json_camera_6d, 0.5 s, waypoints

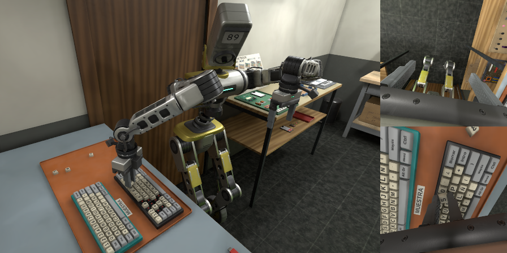R -214 196 807, -5 88 48, 35 -43 83, 17. L 342 -21 861, -4 88 47, -82 24 -52, 110. Base. Camera 619, 4 -88 -47
{"right": {"position": [-0.214, 0.196, 0.807], "rotation": [-0.934, -0.207, 0.291, 0.354, -0.434, 0.828], "gripper": 0.017}, "left": {"position": [0.342, -0.021, 0.861], "rotation": [0.574, 0.409, -0.709, -0.817, 0.242, -0.523], "gripper": 0.110}, "base": [0.000, 0.000, 0.000]}

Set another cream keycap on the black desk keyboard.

{"right": {"position": [-0.161, 0.234, 0.754], "rotation": [-0.669, -0.373, 0.643, 0.742, -0.286, 0.606], "gripper": 0.011}, "left": {"position": [0.342, -0.021, 0.861], "rotation": [0.574, 0.410, -0.709, -0.817, 0.242, -0.523], "gripper": 0.110}, "base": [0.000, 0.000, 0.000]}
